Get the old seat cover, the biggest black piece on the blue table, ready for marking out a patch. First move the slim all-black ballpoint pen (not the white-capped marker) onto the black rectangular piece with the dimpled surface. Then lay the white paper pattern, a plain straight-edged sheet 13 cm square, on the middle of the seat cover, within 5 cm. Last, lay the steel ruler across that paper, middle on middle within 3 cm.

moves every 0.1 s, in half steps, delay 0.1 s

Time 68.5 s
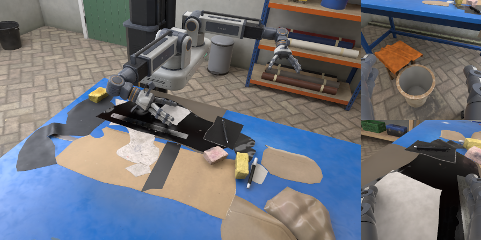C539 R499668472592536485490484402126t500424646i512574647m488574647e455644504 L645664573491539408401501510126t500575645i512426647m488426647e627640637

R498502500498500500500
R500502502
R500502502
R500504500
hold
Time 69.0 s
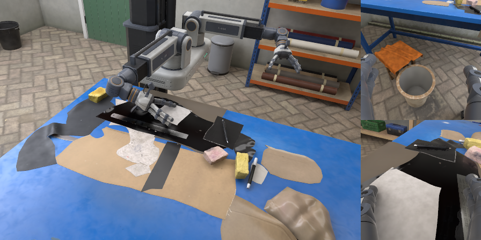C539 R499669472592536485490483402126t500424646i512574647m488574647e455645504 L645664573491539408401501510126t500575645i512426647m488426647e627640637

R500502500
R498502502t500501500
R500498502
hold
hold
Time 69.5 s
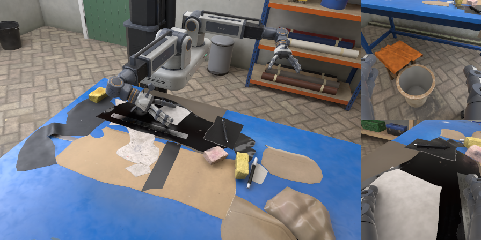C539 R499670472592536485490483402126t500425646i512574647m488574647e455646504 L645664573491539408401501510126t500575645i512426647m488426647e627640637

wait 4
R498498498
R497498496
R497498493
R496498489
R493498485
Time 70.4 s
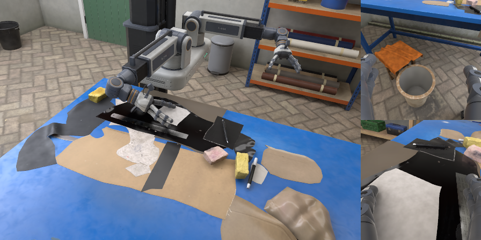C539 R499670471592536485490483402126t500425645i512574647m488574647e454645503 L645664573491539408401501510126t500575645i512426647m488426647e627640637

R493498483
R495498483
R495498483
R493498485
R493498485
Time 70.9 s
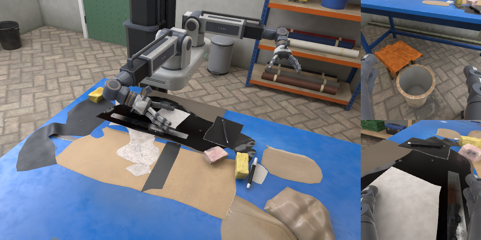C539 R497670466592536485490483402126t500425645i512574647m488574647e453646498 L645664573491539408401501510126t500575645i512426647m488426647e627640637

R496498489
R499498494
R500498498
hold
hold
hold
